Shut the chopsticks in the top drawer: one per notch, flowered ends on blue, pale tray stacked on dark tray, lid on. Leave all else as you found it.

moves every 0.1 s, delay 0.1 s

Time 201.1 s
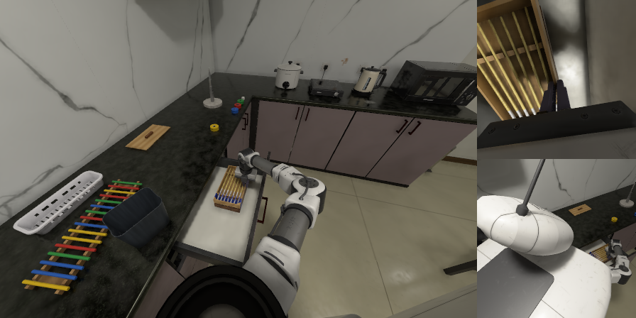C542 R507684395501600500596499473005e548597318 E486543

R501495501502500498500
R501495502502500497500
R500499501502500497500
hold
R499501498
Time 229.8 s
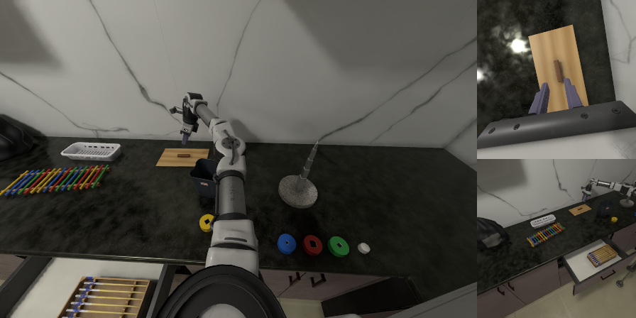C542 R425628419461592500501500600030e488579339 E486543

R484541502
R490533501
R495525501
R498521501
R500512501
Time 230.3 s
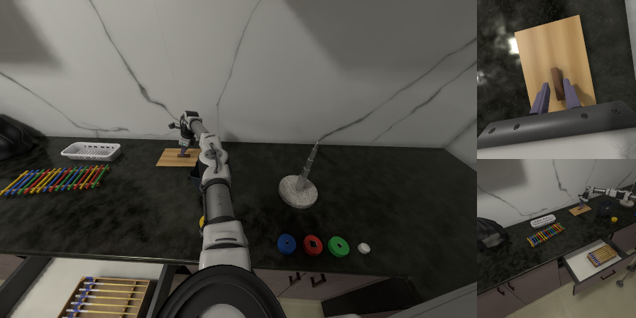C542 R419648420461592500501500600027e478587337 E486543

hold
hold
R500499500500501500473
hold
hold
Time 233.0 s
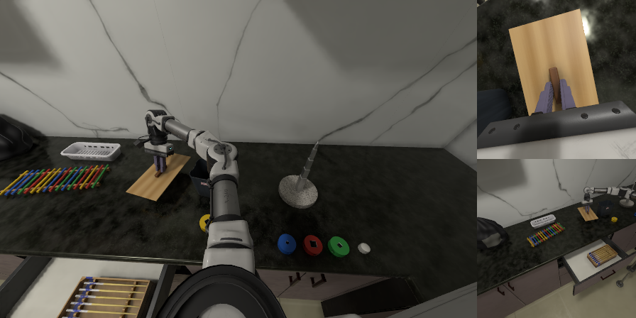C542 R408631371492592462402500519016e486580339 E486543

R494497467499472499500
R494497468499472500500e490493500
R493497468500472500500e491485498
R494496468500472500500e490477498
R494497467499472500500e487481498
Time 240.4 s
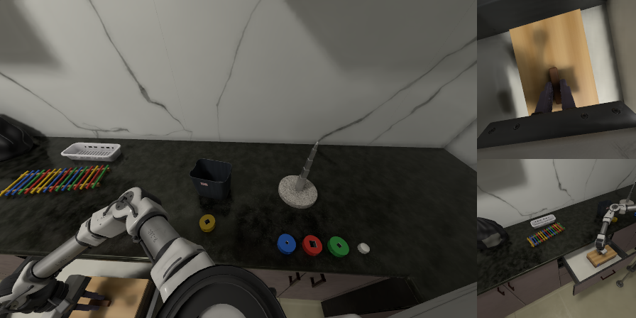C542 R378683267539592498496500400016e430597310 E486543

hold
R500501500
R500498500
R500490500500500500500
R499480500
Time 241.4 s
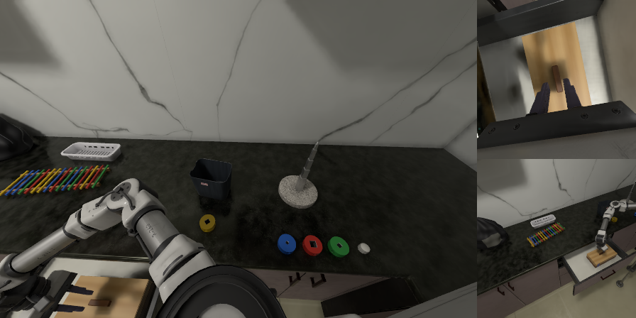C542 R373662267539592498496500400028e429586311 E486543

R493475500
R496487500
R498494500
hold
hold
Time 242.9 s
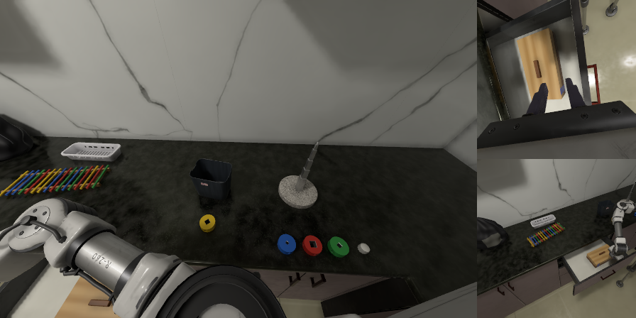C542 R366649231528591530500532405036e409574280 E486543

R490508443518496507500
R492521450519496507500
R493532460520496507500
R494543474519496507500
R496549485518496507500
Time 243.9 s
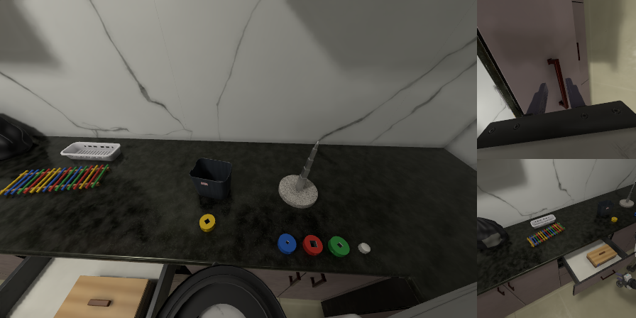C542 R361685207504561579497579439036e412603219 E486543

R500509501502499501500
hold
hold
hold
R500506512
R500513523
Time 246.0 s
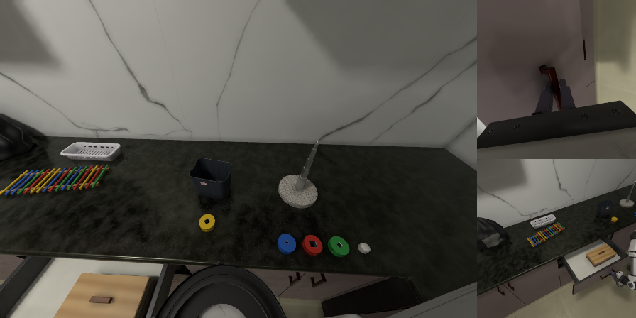C542 R361694224503560580497580440015e410606231 E486543

R502504548
R503504555
R503505556
R503505555
R503505554e502495543
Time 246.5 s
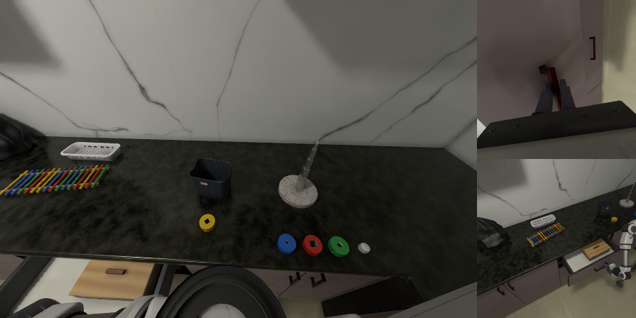C542 R362694250502560580497580440015e406599253 E486543

R503505555e505500545
R503505555e508500545
R504505555e510502544
R504505554e513503543
R504505553e513502538
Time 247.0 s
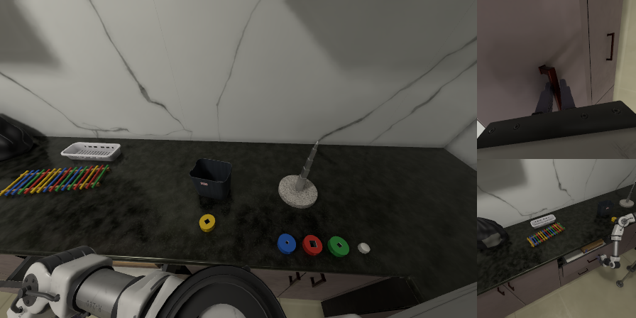C542 R363694274502560580497580440015e410598276 E486543

R503505550e515505536
R503505544e515506531
R503505534
R502505524
R502505517
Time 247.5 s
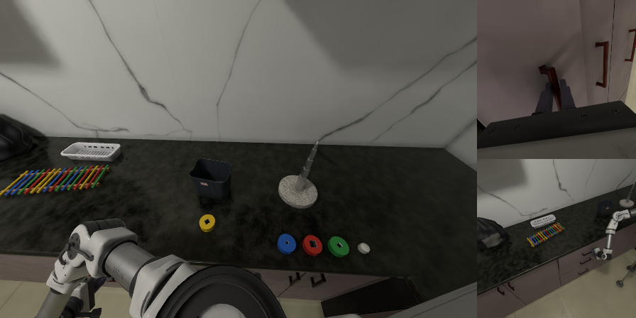C542 R364694295503560580497580440015e416598290 E486543

R502505512499500499500e506506509
R501505510e506507508
hold
R501505509
hold
R501505509
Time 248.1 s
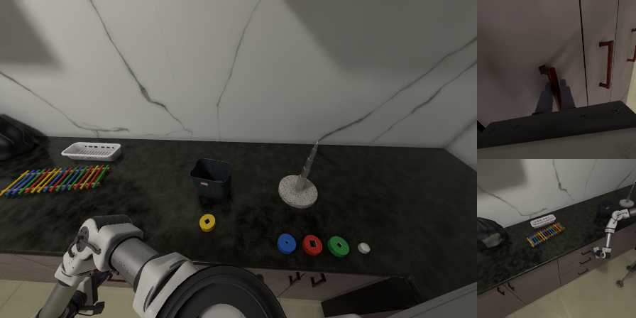C542 R364694296502561579497579439015e417599292 E486543

R501503505
R500501501500501499516
R500500500
hold
hold
hold
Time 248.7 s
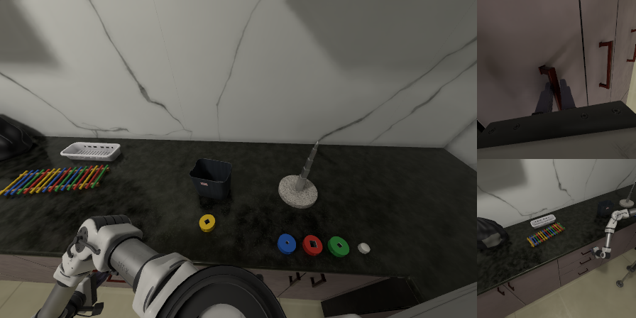C542 R365695295503561579497579439029e417599291 E486543

hold
R500496501
R499487490
R498478476
R497472463
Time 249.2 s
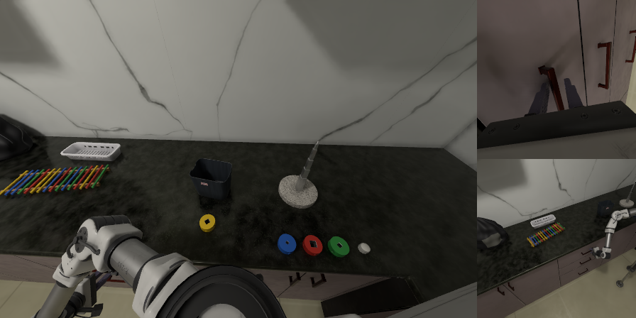C542 R364690290503561579497579439031e416597290 E486543

R498470459
R498472463
R498478471
R499487483
hold
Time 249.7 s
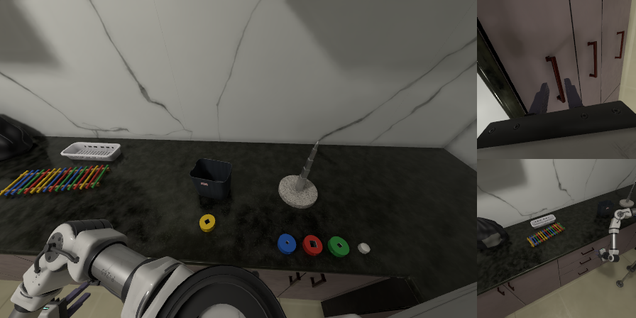C542 R363678274503561579497579439031e412591284 E486543

hold
hold
R500485500500500500503
R500468500e502482510
R499451501e502467511
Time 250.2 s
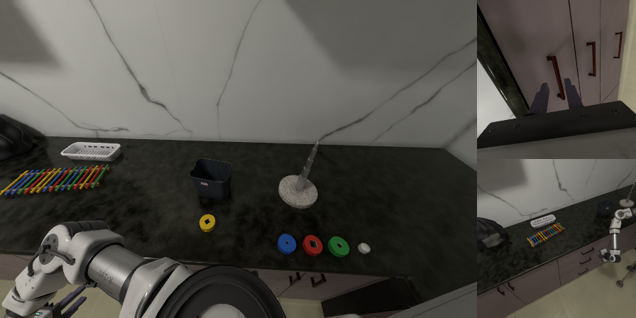C542 R364673273503561579497579439031e412587286 E486543

R500443502
R502438503500502500500e503442503
R508439507499504500500e508440505
R515441514497508500500e517448516
R522447522494512501500
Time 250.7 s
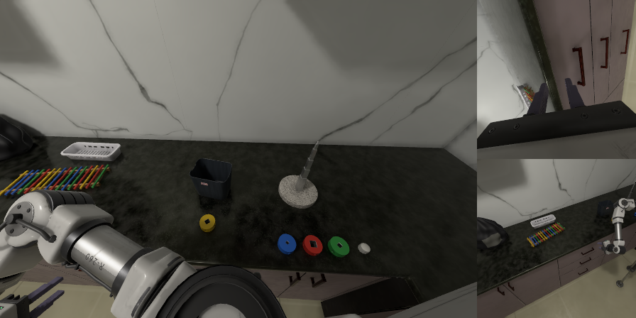C542 R365643276506562578495578438034e416561291 E486543

R529453530492516502500
R535459535491519502500
R538464538491522502500
R539467539491522503500
R540470540490523505500
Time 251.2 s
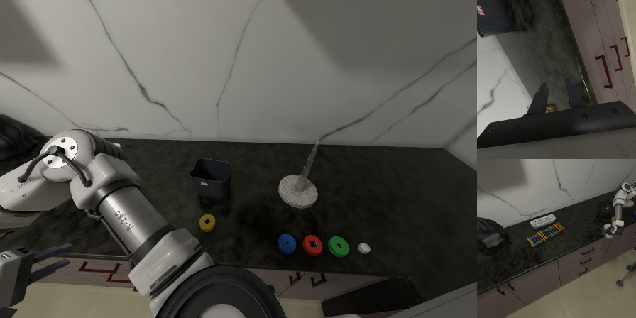C542 R382620292525573563471568432034e437545311 E486543

R541472540490523506500e556488536
R541475541491524506500e558494533
R541479542491524507500
R541482543492524508500
R541484543493524509500
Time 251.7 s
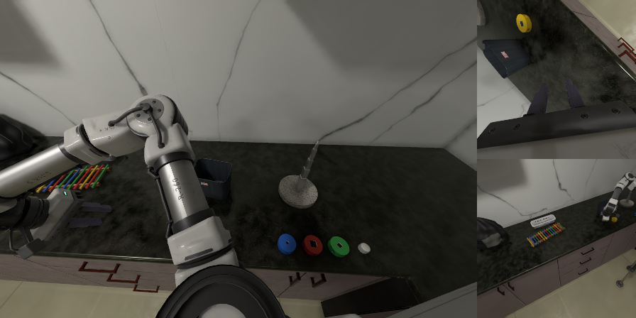C542 R405606316536587533434549443034e469539326 E486543

R541487544493525509500
R541490545494525510500
R541492546495525511500
R540494546496525512500
R540496546497525512500
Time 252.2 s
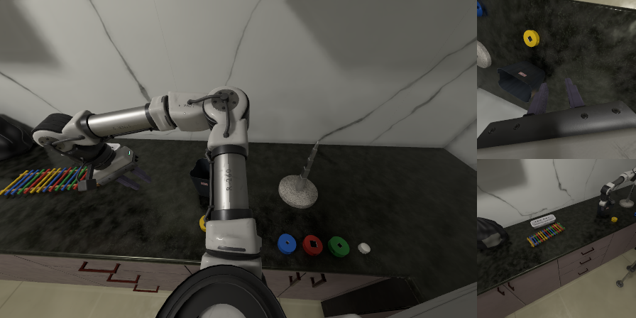C542 R427600340527596508407528476034e502540330 E486543

R540497547499525512500
R539498547500525511500
R537499545500524511500
R529500536501518509500
R520500525501512506500
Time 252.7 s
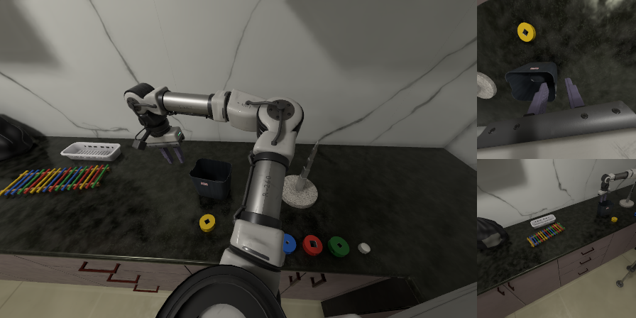C542 R446600363508600498402508517034e524545327 E486543

R510500513501507503500
R504500505
R501500502
R500500500500500500500
hold
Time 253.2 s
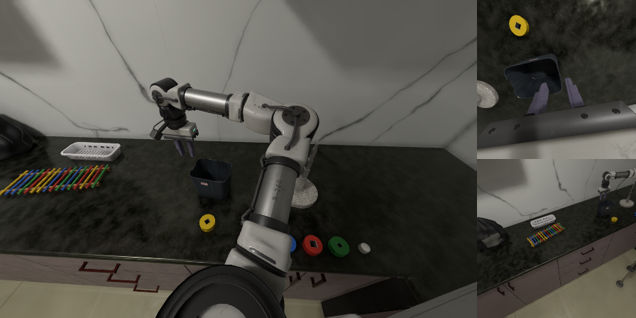C542 R449600367505600499403505523034e527546326 E486543

hold
R501517503500500500497
R503533507
R504543508e503517505
R503541508
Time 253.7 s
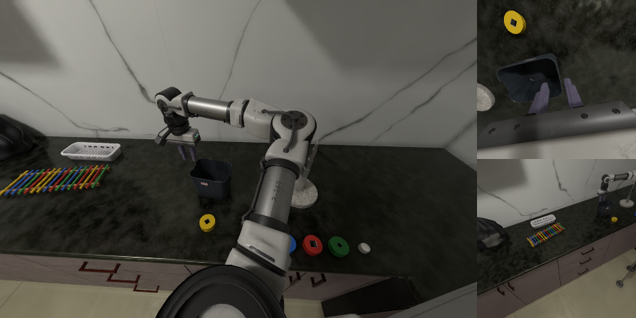C542 R450611369505600498403505524031e528551328 E486543

R502536504
R500530502
R500526500
R500523500
R500514499
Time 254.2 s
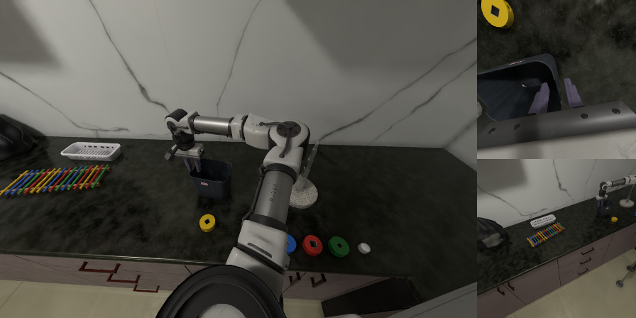C542 R450627370505600498403505524031e528559330 E486543

hold
hold
R500499500500500500469
hold
hold
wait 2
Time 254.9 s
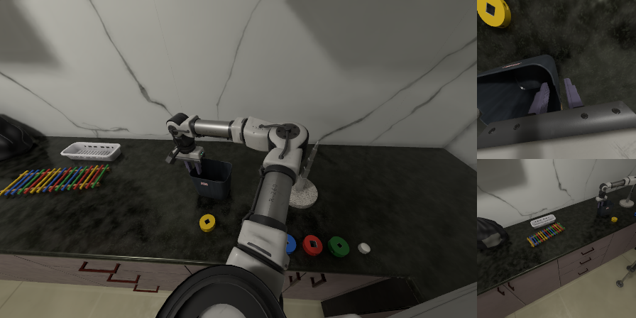C542 R450628370505600499403505524027e528559330 E486543

hold
hold
hold
hold
hold
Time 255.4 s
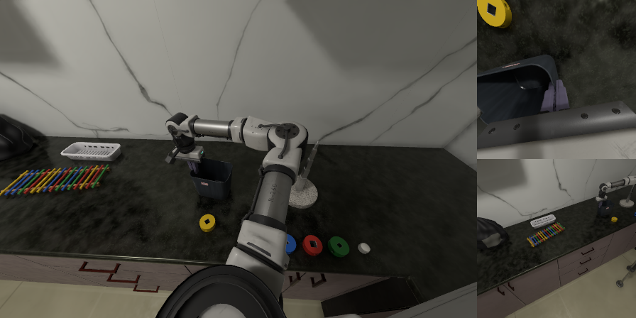C542 R450628370506600498403506523002e528559330 E486543

R496493499
R492487498
R485488495500499501500
R479495492500498500500
R480502492
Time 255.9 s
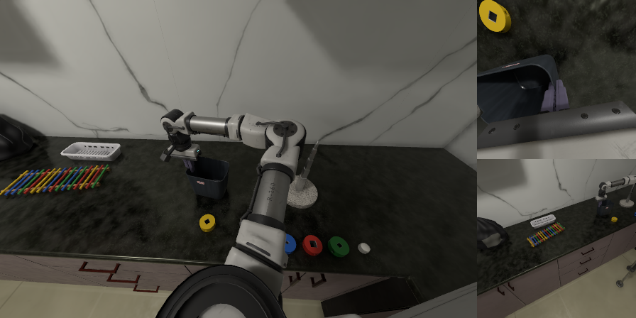C542 R444624368504600499403505522002e524557331 E486543

R486507495
R494510497
R498510499
R500507500
hold
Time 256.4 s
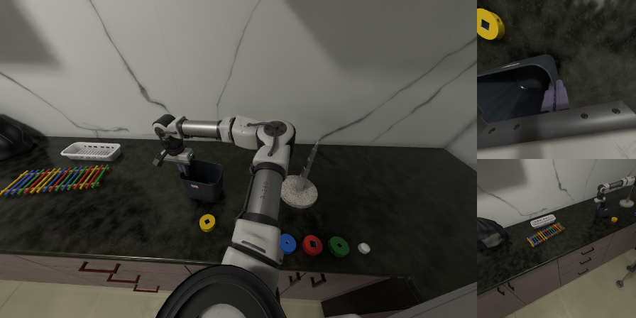C542 R440628367506600499403506522002e521559333 E486543

hold
hold
R500503500500500502522
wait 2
R501502500
R501501500501500501500
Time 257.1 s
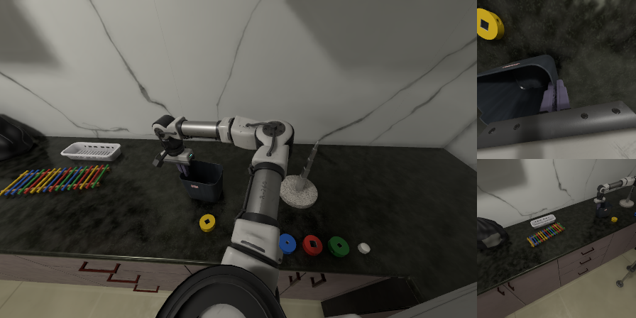C542 R440628366506600498403506522019e521559333 E486543

hold
R500493500
R500482501
R500471501500500500536
R500464500
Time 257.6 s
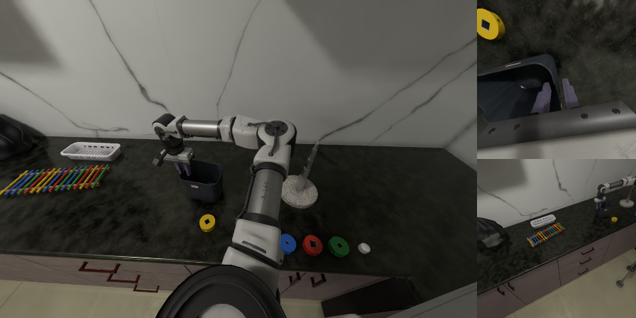C542 R441622367505600499403505522024e522556332 E486543

R499458500
R500454500
R500456500
R500465500
R499478500
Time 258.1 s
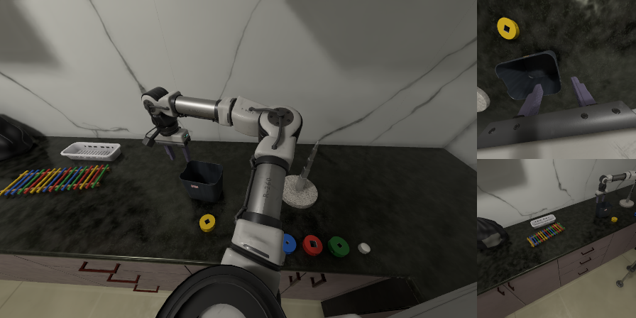C542 R440600367505600499403505522060e520547329 E486543

R500491500
hold
hold
hold
hold
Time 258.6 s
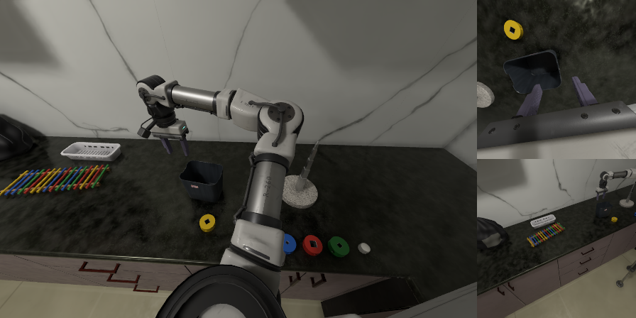C542 R440598366505600499402505522060e520545329 E486543

hold
hold
hold
hold
hold
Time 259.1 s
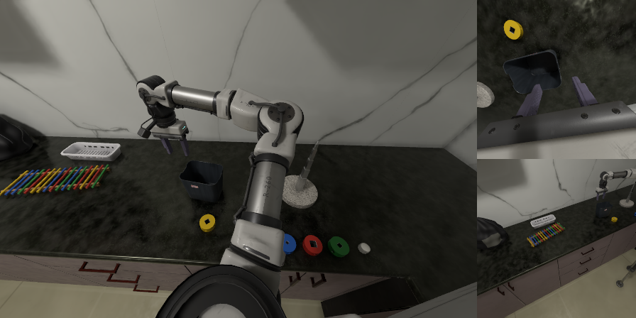C542 R440598366505600499403505522060e520546329 E486543

done
